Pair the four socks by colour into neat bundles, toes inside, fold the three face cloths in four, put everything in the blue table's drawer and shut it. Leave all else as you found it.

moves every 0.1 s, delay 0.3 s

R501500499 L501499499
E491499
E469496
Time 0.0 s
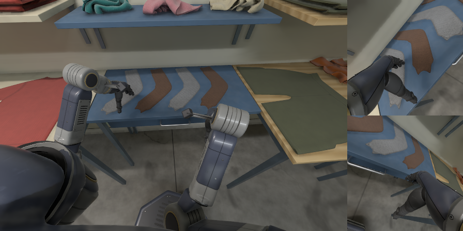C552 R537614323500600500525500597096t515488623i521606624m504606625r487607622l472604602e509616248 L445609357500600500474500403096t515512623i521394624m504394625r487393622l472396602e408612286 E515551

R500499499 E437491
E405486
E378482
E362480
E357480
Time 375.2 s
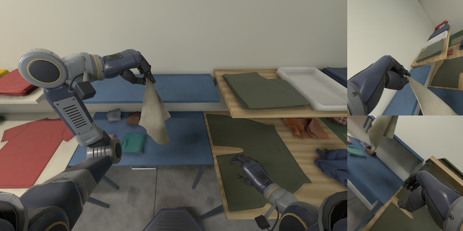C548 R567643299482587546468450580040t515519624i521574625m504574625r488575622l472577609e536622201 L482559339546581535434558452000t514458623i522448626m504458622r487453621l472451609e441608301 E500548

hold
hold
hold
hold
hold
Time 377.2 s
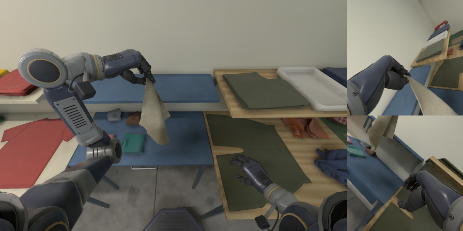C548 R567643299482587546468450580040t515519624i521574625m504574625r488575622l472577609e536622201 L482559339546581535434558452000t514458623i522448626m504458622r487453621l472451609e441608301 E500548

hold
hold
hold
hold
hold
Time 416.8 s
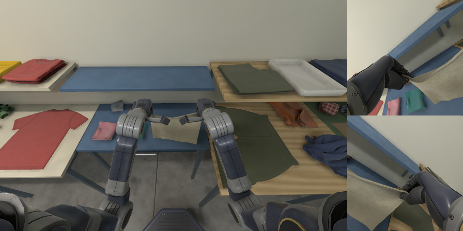C548 R531615356500592540500460592000t516538625i521551626m503549627r488547622l472549609e561634263 L472615355500591541501541409000t514456623i523448626m504458623r487453621l472451609e453635260 E500548

hold
hold
hold
hold
hold
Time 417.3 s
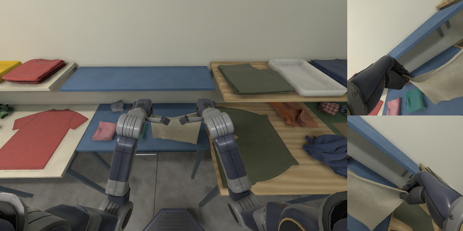C548 R531615356500592540500460592000t516538625i521551626m503549627r488547622l472549609e561634263 L472615355500591541501541409000t514456623i523448626m504458623r487453621l472451609e453635260 E500548

hold
hold
hold
hold
hold
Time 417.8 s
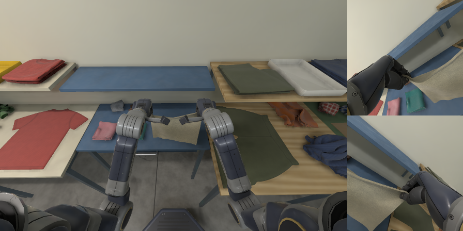C548 R531615356500592540500460592000t516538625i521551626m503549627r488547622l472549609e561634263 L472615355500591540501541409000t514456623i523448626m504458623r487453621l472451609e453635260 E500548

hold
hold
hold
hold
hold
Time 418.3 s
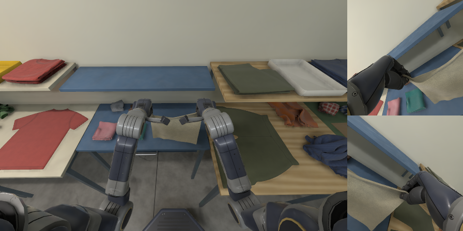C548 R531615356500592540500460592000t516538625i521551626m503549627r488547622l472549609e561634263 L472615355500591541501541409000t514456623i523448626m504458623r487453621l472451609e453635260 E500548

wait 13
R500500500500499500500 L499500500500501499500
R501502501 L499502501499501498500
R502504502499499502500 L498505502499501496500
R502506502498499503500 L498506502498502495500
R501506503498499503500 L497507503498503494500
R501507503498499502500 L497507504498503494500
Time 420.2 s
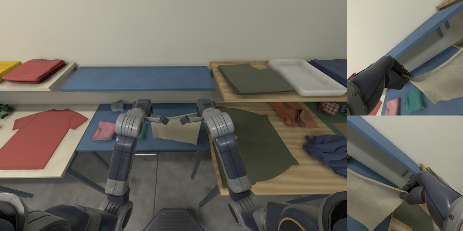C548 R531616356499592539500461592000t516538625i521551626m503549627r488547622l472549609e561634263 L472616356502592540501540408000t514456623i523448626m504458623r487453621l472451609e453635260 E500548

R502507503498498502500 L497507503498502494500
R502506503498498503500 L498506503498502495500
R502504502 L499505502498502496500
R501503501499500501500 L499502501499501497500
hold
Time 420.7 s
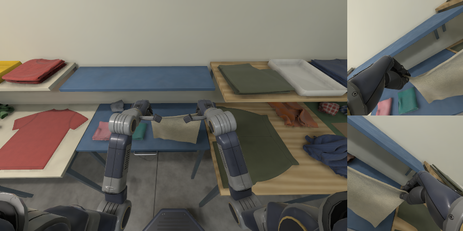C548 R532620358493593535499464593000t516538625i521551626m503549627r488547622l472549609e561634263 L471620358514592535501536407000t514456623i523448626m504458623r487453621l472451609e452635259 E500548

L499500499
hold
hold
hold
hold
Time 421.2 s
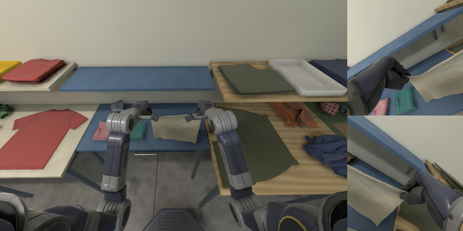C548 R532622359491594534500466594000t516538625i521551626m503549627r488547622l472549609e561634263 L471621359518592534500534406000t514456623i523448626m504458623r487453621l472451609e451635260 E500548

hold
hold
hold
hold
hold
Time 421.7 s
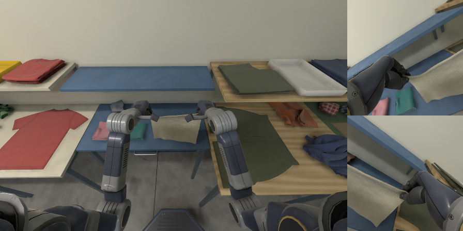C548 R532621359491594534500466594000t516538625i521551626m503549627r488547622l472549609e561634263 L471622359517593534500534406000t514456623i523448626m504458623r487453621l472451609e451635259 E500548

hold
R500502501 L500502501
R500506503 L500506503
R501511508 L500511507
R501516512 L500516512
R500520516 L500520516
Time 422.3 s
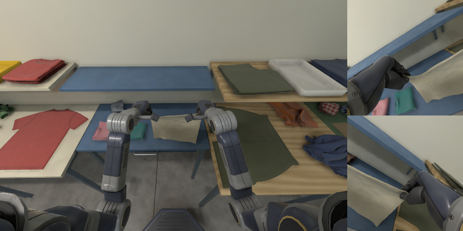C548 R532622359491594534500466594000t516538625i521551626m503549627r488547622l472549609e561634263 L471622359517593534500534406000t514456623i523448626m504458623r487453621l472451609e451635260 E500548

R500522518 L500522519
R500522520e505497505 L500522521
R500521521 L500521521
R501520522 L499520521
R500520522 L499520521
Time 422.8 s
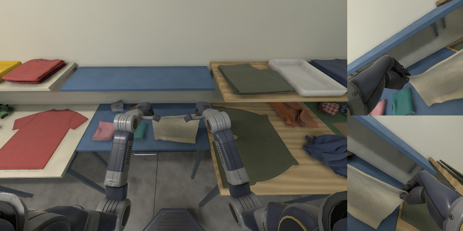C548 R533632367492594534500466594000t516538625i521551626m503549627r488547622l472549609e561634263 L471632367517593533500534406000t514456623i523448626m504458623r487453621l472451609e451635260 E500548

R500520522 L500520522
R500520522 L500520522
R500520522 L499520521
R500520521 L499520521
R500520520 L500521521
